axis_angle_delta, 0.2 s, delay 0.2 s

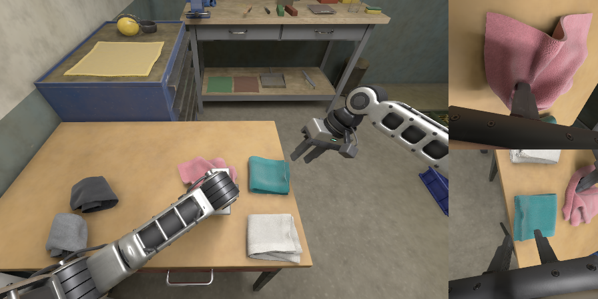R 474 -220 908, 2 38 -93, -10 92 37, 38. L 414 10 818, 48 0 -88, 88 2 48, 0. Base. Head 0 49. Camera 118 0 1347, 66 0 -75, 0 -100 0

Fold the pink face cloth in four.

right position: 0.0 0.0 0.0
left position: 0.0 0.2 3.3; rotation: 0.57 0.82 -0.05 0.9
head: -0.2 0.1
